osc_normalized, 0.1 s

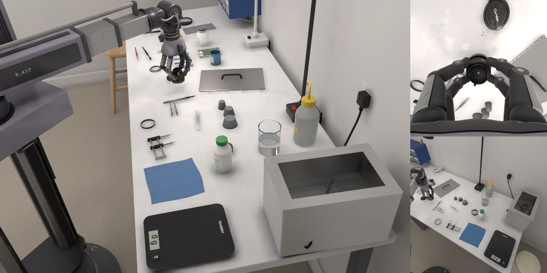R 233 650 79, 0 0 -100, 26 97 0, 26, tips 19 -21 145, 18 21 145, -18 22 146, -18 -23 146. Camera 1166 -395 854, -49 62 -62, 82 57 -7

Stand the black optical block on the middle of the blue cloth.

[0.040, -0.057, 0.000, 0.000, 0.000, 0.014, 0.83, 0.000, 0.000, 0.000, 0.000, 0.000, 0.000, 0.000, 0.000, 0.000, 0.000, 0.000, 0.000]
